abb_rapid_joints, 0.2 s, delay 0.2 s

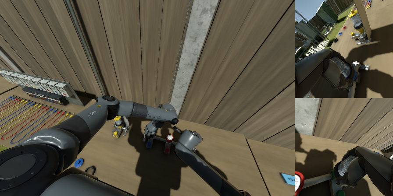R joints 13 35 -54 109 -6 -94 102, 477 -164 119, 1 1 -100, 73 -68 0, 55, tips 16 11 124, 27 81 124, 6 83 125, -15 77 121. L joints 64 26 -86 81 85 -102 -158, 476 94 115, -1 -2 -100, 68 -73 1, 55, tips 18 -9 124, 27 -81 125, 6 -80 125, -15 -76 121. Torso joints 837. Base. Camera 129 24 777, 70 21 -68, 29 -96 0
T_ROB_R: MoveAbsJ [13.1,34.8,-54.4,109.2,-6.1,-94.2,101.7], vmax, fine, tool0;
T_ROB_R: g_MoveTo 54.5;
T_ROB_R: Set_thumb [16.4,10.9,123.7];
T_ROB_R: Set_index [26.6,80.7,124.3];
T_ROB_R: Set_middle [5.6,83.1,124.8];
T_ROB_R: Set_ring [-15.3,76.7,120.9];
T_ROB_L: MoveAbsJ [64.1,26.4,-86.4,80.9,85.3,-102.4,-158.2], vmax, fine, tool0;
T_ROB_L: g_MoveTo 54.9;
T_ROB_L: Set_thumb [18.1,-9.4,124.0];
T_ROB_L: Set_index [26.7,-81.1,124.9];
T_ROB_L: Set_middle [5.6,-80.5,124.7];
T_ROB_L: Set_ring [-15.2,-76.0,121.4];
Set_torso [836.9];
Set_base [0.0,0.0,0.0];

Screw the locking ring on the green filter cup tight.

T_ROB_R: MoveAbsJ [12.4,42.2,-56.2,113.1,-5.2,-82.9,92.1], vmax, fine, tool0;
T_ROB_R: g_MoveTo 61.9;
T_ROB_R: Set_thumb [16.4,7.2,123.5];
T_ROB_R: Set_index [26.7,85.6,124.3];
T_ROB_R: Set_middle [5.6,87.8,124.8];
T_ROB_R: Set_ring [-15.3,81.5,120.9];
T_ROB_L: MoveAbsJ [62.2,26.5,-81.6,77.0,90.0,-102.2,-147.5], vmax, fine, tool0;
T_ROB_L: g_MoveTo 62.4;
T_ROB_L: Set_thumb [18.3,-5.7,123.9];
T_ROB_L: Set_index [26.7,-85.9,124.8];
T_ROB_L: Set_middle [5.6,-85.4,124.7];
T_ROB_L: Set_ring [-15.3,-80.8,121.4];
